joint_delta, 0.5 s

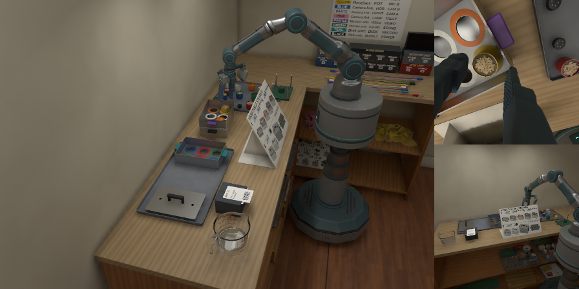R joints -17 46 77 0 56 -123, 661 189 145, 0 0 -100, -65 -76 0, 55. Torso joints 252. Base. Camera 154 1964 1116, 26 -77 -58, -95 -30 -3

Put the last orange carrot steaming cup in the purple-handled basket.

R597436594498471459503 B500500500
